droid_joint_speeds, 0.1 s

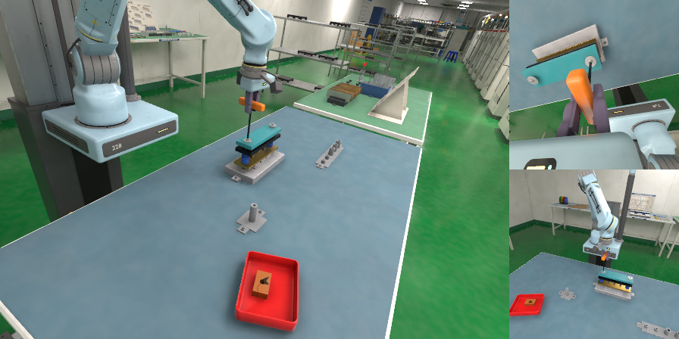R joints 15 34 47 106 -46 62 -146, 516 152 228, 0 2 -100, -10 -100 -2, 17. Torso joints 574. Base. Camera 901 -495 486, -40 76 -52, 84 53 13

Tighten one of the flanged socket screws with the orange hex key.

[-0.28, -0.16, -0.42, 0.04, 0.38, -0.17, 1.80, 1.00, 0.000, 0.000, 0.000, 0.00]
